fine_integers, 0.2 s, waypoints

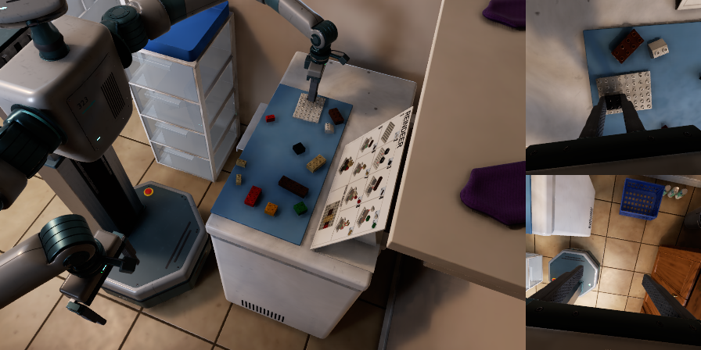R 393 -407 1083, 0 0 -100, 0 -100 0, 128. L 608 497 906, 0 0 -100, 4 -100 0, 30. Base. Camera 768 -540 1927, -17 52 -84, 94 34 1
39305,-40670,108254,-31412,-4,38,12800,60811,49705,90582,31375,590,-66,3033,0,0,0

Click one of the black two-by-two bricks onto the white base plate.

39333,-40687,108291,-31411,-4,21,12800,60819,50129,89875,31382,543,-72,0,11,24,-5
